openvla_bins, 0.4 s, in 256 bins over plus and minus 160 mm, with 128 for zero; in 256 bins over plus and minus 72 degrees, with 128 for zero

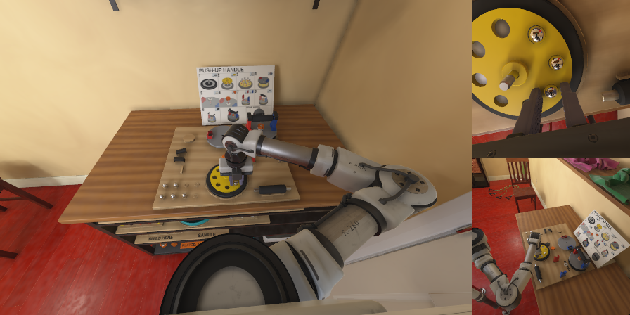R 0 94 613, 0 66 75, 100 -5 4, 25. Base. Head -4 49. Camera 574, 0 -66 -75

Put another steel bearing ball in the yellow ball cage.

93 121 110 128 128 128 71 128 128 128 128 128
